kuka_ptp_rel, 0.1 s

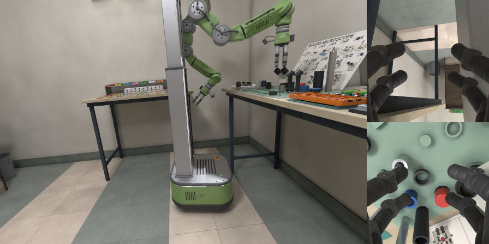R joints 4 -12 43 81 123 145 50, 459 -220 965, 0 1 -100, 36 93 1, 42, tips 18 -29 146, 18 29 146, -18 29 146, -18 -29 146. L joints -9 -43 21 74 143 116 -126, -11 203 733, -67 7 -74, -10 -99 0, 49, tips 18 33 147, 18 -33 146, -18 -33 146, -18 33 146. Torso joints 842. Base. Camera 42 -1208 943, -12 96 -26, 99 10 -8

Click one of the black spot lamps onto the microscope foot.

R: PTP_REL {A1 4.31, A2 2.18, A3 -0.61, A4 -1.99, A5 0.88, A6 -0.75, A7 -2.18}
R: GRIP(42.3)
L: GRIP(49.8)
